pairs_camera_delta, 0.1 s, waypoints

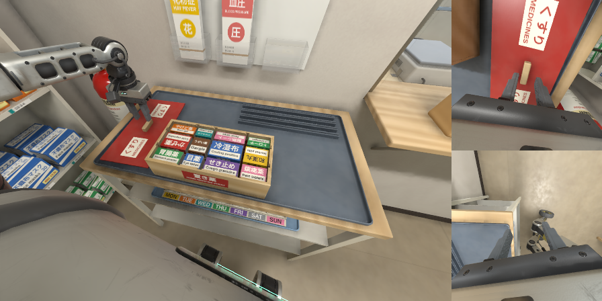R 420 146 208, 1 62 78, 3 78 -62, 62. L -296 -121 582, 0 62 78, -98 -16 12, 33. Base. Head 23 52. Camera 450, 0 -62 -79

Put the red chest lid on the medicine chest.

R: position x=+0 y=+0 z=+0 rotation rx=+0.0 ry=-0.2 rz=-0.2 | L: position x=+3 y=+16 z=+19 | base forward=+0 left=+0 turn_left=+0.0 | head pan=-0.6 tilt=-0.2
